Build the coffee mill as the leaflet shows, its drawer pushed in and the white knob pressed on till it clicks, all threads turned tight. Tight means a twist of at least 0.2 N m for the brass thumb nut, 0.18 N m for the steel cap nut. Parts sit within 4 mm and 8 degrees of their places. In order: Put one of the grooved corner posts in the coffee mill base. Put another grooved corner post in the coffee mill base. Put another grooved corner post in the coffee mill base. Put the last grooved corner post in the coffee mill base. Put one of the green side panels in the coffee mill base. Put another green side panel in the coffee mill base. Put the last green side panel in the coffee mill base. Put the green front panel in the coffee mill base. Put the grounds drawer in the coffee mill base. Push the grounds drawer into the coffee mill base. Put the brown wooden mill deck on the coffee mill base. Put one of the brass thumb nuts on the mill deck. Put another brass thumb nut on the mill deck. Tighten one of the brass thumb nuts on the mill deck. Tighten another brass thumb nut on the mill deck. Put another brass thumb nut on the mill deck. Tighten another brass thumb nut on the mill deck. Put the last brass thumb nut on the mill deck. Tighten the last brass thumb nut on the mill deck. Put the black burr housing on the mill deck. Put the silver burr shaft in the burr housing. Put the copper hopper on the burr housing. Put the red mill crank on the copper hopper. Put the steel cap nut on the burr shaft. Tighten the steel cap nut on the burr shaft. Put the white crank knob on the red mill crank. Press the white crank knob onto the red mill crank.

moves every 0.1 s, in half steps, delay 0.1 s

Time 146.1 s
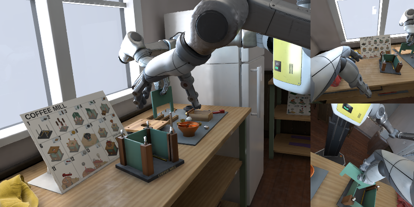C513 R504548519505600497575494434000t517542634i525559635m509557635r488546560e538505598 L507530400508586551594510468104t509510633i525388635m506387635r489387631e610516354

R487492392499506502500t501528488
R488492393499506502500t501528487
R488492393499506502500t501528487
R488508410499506502500t501528487
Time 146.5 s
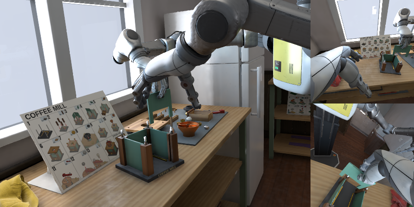C513 R501546496505600496571494430000t517542634i525559635m509557635r488546560e533504579 L507530400508586551594510468104t509510633i525388635m506387635r489387631e610516354

R493536438t501528488i498486494
R496550468499502502500t501528488
R498548492t501528488
R501532502t501528488
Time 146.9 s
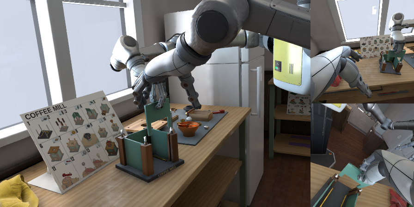C513 R499553483504600496570494429000t517541634i527558635m509557635r488546560e532507564 L507530400508586551594510468104t509510633i525388635m506387635r489387631e610516354

R503514503t501529488i496488495
Rt502529488
Rt502529488
Rt502528487i497487494m496486492
